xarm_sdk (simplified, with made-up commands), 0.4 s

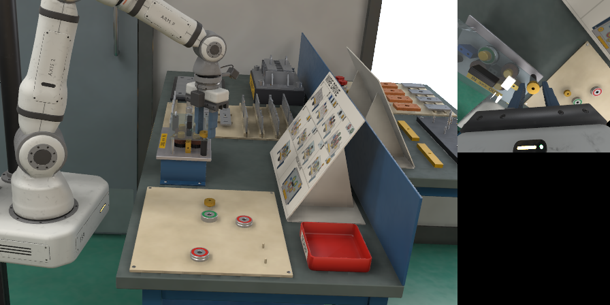R 425 194 134, 0 0 -100, 82 -57 0, 35. Base. Camera 641 -1261 685, -10 92 -38, 99 13 6
arm.set_servo_cartesian([424.8, 193.8, 134.3, 179.8, 0.1, 55.1])
arm.set_gripper_position(269)
base.move(0.0, 0.0, 0.0)

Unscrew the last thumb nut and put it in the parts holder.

arm.set_servo_cartesian([425.0, 193.8, 134.0, 179.8, 0.1, 51.9])
arm.set_gripper_position(0)
base.move(0.2, 0.0, 0.0)
